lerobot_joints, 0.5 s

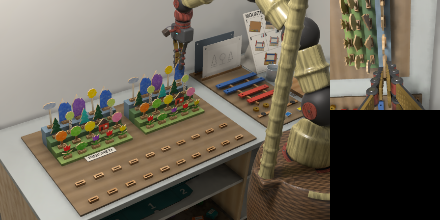R joints -19 37 18 66 0 58 89, 714 233 181, 0 1 -100, 95 33 0, 3. Torso joints 258. Base. Camera -1031 849 1155, 80 -26 -55, -28 -96 4
{"j1.pos": -18.6, "j2.pos": 36.7, "j3.pos": 18.3, "j4.pos": 66.3, "j5.pos": 0.5, "j6.pos": 58.4, "j7.pos": 89.3, "grip.pos": 2, "t1.pos": 257.9, "forward.pos": 0.0, "left.pos": 0.0, "turn_left.pos": 0.0}

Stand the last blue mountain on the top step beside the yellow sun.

{"j1.pos": -18.5, "j2.pos": 37.4, "j3.pos": 18.9, "j4.pos": 66.3, "j5.pos": 0.5, "j6.pos": 57.2, "j7.pos": 89.2, "grip.pos": 0, "t1.pos": 257.9, "forward.pos": 0.0, "left.pos": -0.1, "turn_left.pos": 0.0}
